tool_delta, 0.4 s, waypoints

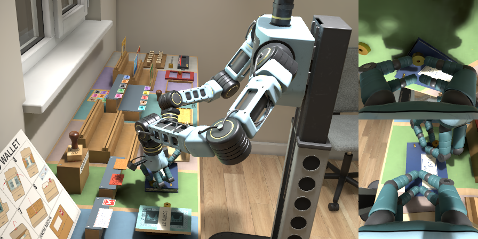R 4 751 1265, 2 71 -71, -100 0 -2, 0, tips 18 -6 130, 19 7 130, -19 8 130, -19 -5 130. L -25 782 1161, 15 98 9, -55 0 83, 16, tips 19 16 107, 19 -16 108, -19 -9 104, -19 9 104. Base. Camera 795, 2 42 90, 100 -6 0

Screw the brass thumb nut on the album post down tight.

R499500501500500500500t500502499i500497498m500498499r500503499 L504487500512500569484t500493496i500510494m500504499r500496499 B500500500
